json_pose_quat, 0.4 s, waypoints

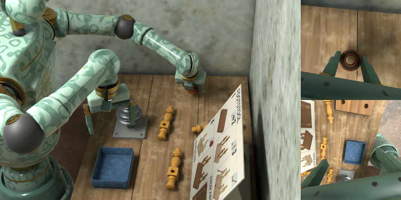R 409 -237 1070, 0 0 -100, -93 -36 0, 110. L 632 307 805, 10 48 -87, 98 -20 0, 46. Base. Camera 659 -1313 1992, -10 79 -61, 100 8 -5
{"right": {"position": [0.409, -0.237, 1.070], "rotation": [0.001, 0.823, -0.567, 0.001], "gripper": 0.110}, "left": {"position": [0.632, 0.307, 0.805], "rotation": [0.162, -0.751, -0.610, -0.196], "gripper": 0.046}, "base": [0.000, 0.000, 0.000]}

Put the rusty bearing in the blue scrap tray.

{"right": {"position": [0.408, -0.237, 1.070], "rotation": [-0.003, 0.824, -0.566, -0.003]}, "left": {"position": [0.593, 0.240, 0.858], "rotation": [0.139, -0.820, -0.513, -0.213], "gripper": 0.033}, "base": [0.000, 0.000, 0.001]}
